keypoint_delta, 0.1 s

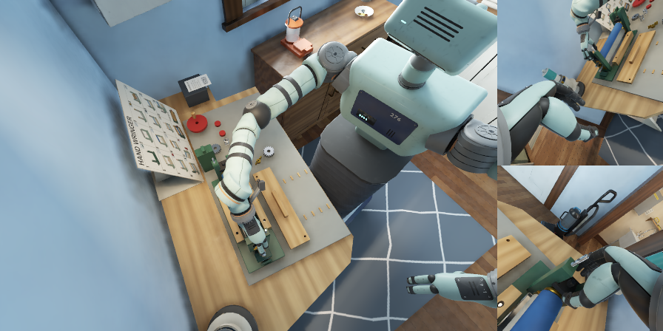R -14 708 122, 0 100 -1, 43 -1 -90, 42, tips 12 11 104, 18 66 105, 3 66 105. L 334 559 0, 0 100 0, 100 0 3, 41, tips 13 -12 105, 18 -66 106, 3 -65 105. Base. Camera 875, -5 89 45, 100 6 0

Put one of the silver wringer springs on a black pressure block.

R502468502501500497497500505t500501500i500500500m500501500 L501500500503500500494500500t500500500i500499500m500500500
